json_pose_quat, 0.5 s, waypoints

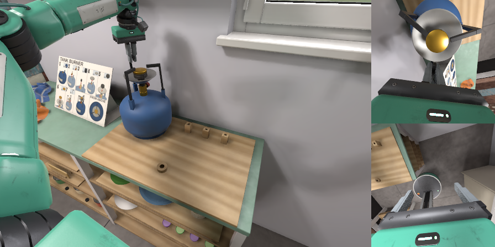R 488 -207 435, 0 0 -100, 0 -100 0, 110. L 662 585 341, 5 13 -99, -91 41 1, 8. Base. Head 29 38. Camera 131 43 570, 69 38 -62, 48 -88 0
{"right": {"position": [0.488, -0.207, 0.435], "rotation": [0.000, -1.000, 0.000, 0.001], "gripper": 0.110}, "left": {"position": [0.662, 0.585, 0.341], "rotation": [0.058, -0.544, 0.836, 0.042], "gripper": 0.008}, "base": [0.000, 0.000, 0.000], "head": [0.501, 0.663]}

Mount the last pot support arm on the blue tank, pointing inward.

{"right": {"position": [0.488, -0.208, 0.435]}, "left": {"position": [0.662, 0.585, 0.322], "gripper": 0.000}}
